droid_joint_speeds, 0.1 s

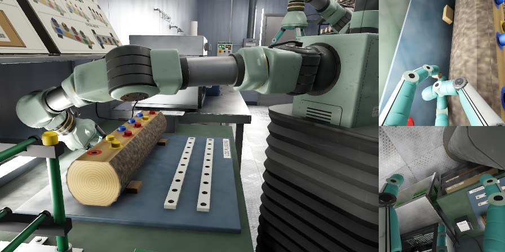R joints 118 31 -72 108 -110 142 122, 362 -123 338, 0 0 -100, 0 100 0, 142, tips 0 -82 147, 71 41 147, -71 41 147. L joints 99 84 -125 55 -55 98 -150, 388 583 42, 31 -68 -66, 13 -66 74, 20, tips 0 -25 111, 12 -6 147, -13 -6 148. Torso joints 325. Base. Camera -405 731 331, 85 -46 -26, -47 -88 2

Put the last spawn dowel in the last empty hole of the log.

[0.00, 0.00, 0.00, 0.00, 0.00, 0.00, 0.00, 0.00, 0.000, 0.000, 0.000, 0.000, 0.000, 0.000, 0.000, 0.000, 0.000, 0.00, 0.00, 0.00, 0.00, 0.00, 0.00, 0.00, 0.97, 0.000, 0.000, 0.000, -0.011, 0.003, 0.000, 0.014, 0.004, -0.011, 0.000, 0.000, 0.000, 0.00]
